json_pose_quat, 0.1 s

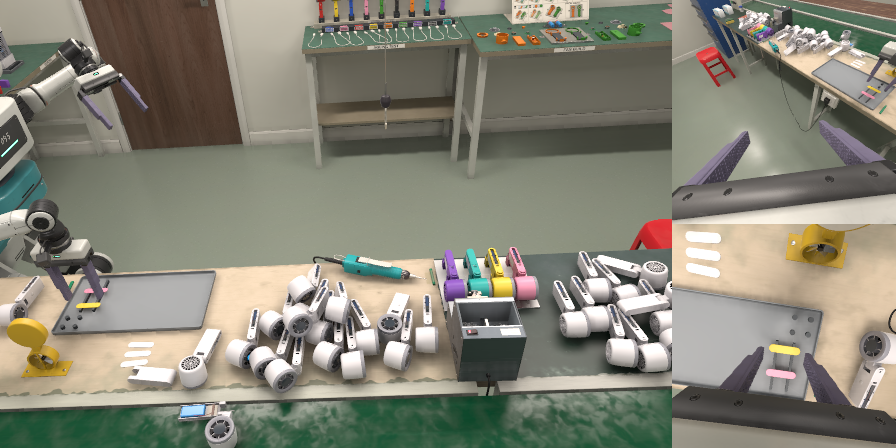R 487 -443 806, 1 0 -100, -100 -1 -1, 74. L 492 111 1045, 60 -38 -71, -54 -84 0, 128. Base. Camera 1229 -1410 1752, -5 79 -61, 100 1 -6
{"right": {"position": [0.487, -0.443, 0.806], "rotation": [0.003, -0.712, 0.702, -0.003], "gripper": 0.074}, "left": {"position": [0.492, 0.111, 1.045], "rotation": [0.109, 0.886, -0.259, 0.368], "gripper": 0.128}, "base": [0.000, 0.000, 0.000]}

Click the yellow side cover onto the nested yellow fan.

{"right": {"position": [0.487, -0.444, 0.800], "rotation": [0.002, -0.712, 0.702, -0.001]}}
